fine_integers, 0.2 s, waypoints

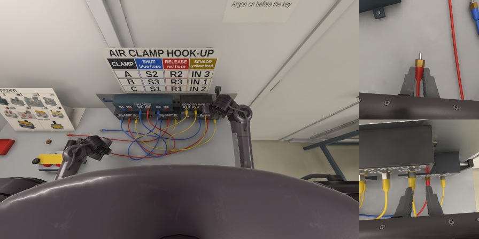R 496 -167 204, 42 1 -91, 3 -100 0, 22. L 312 442 63, 12 30 -95, 94 -35 1, 12. Base. Head 0 60. Camera 121 3 778, 50 0 -87, 0 -100 0
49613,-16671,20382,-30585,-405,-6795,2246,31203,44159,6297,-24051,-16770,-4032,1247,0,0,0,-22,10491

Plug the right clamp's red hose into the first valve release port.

47753,-19150,21168,-29937,-1132,-8750,2246,32072,43206,9872,-24912,-15168,-4720,0,-9,1,1,-43,10463
